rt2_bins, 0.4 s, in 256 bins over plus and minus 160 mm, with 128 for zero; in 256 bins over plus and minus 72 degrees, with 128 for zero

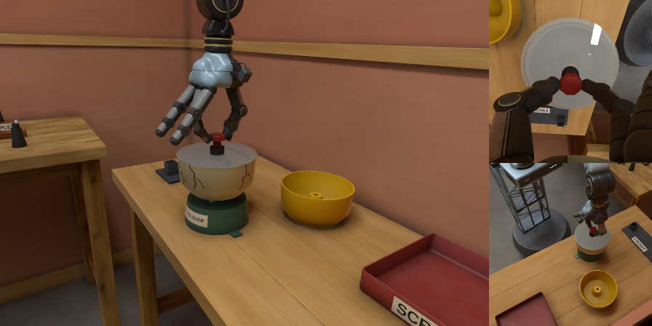R 700 1 221, -2 0 -100, -99 11 2, 30, tips 0 -28 175, 30 119 162, 0 26 177, -30 123 158. Camera 225 -577 420, 66 67 -34, 72 -69 3

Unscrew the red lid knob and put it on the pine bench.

0 128 128 128 128 128 140 233 128 136 125 128 120 135 128 117 123 128 119 134
